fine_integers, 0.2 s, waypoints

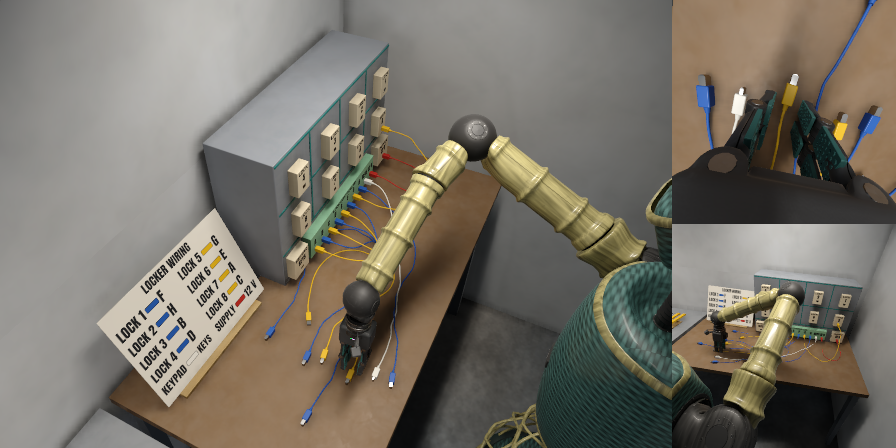R 622 168 37, -2 13 -99, 99 14 0, 32. Base. Camera 295 818 1265, 36 -61 -71, -86 -51 0
62189,16832,3746,-19935,-22977,-1285,3196,0,0,0

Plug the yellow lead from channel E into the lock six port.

62250,16721,2644,-19945,-22975,-1320,3195,5,0,4
